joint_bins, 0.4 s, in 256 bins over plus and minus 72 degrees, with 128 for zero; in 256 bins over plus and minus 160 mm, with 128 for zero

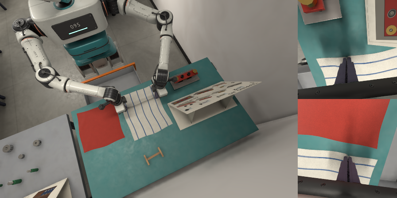R joints 85 -4 -99 52 -87 75 -32, 539 55 865, 1 9 -100, -100 4 -1, 3. L joints 88 43 -102 75 -84 73 -62, 547 282 865, 0 -9 -100, 100 -3 1, 3. Torso joints 383. Base. Camera 858 108 1758, -33 12 -94, 41 91 -2

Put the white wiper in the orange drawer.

137 133 132 142 131 135 136 5 137 134 131 139 130 138 133 5 128 128 128 128
